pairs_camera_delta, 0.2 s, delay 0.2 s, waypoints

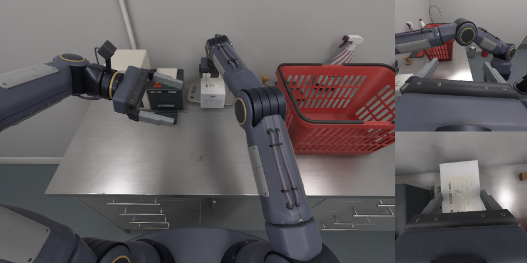R 69 -253 852, 1 11 99, 100 1 -1, 92. L -58 -71 449, 96 24 15, -12 83 -55, 110. Camera 1542, 0 -62 -78

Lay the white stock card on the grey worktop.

R: position x=-1 y=+2 z=+7 rotation rx=+0.0 ry=-0.2 rz=+0.1 | L: position x=+1 y=+0 z=+0 rotation rx=+0.1 ry=+0.0 rz=+0.0
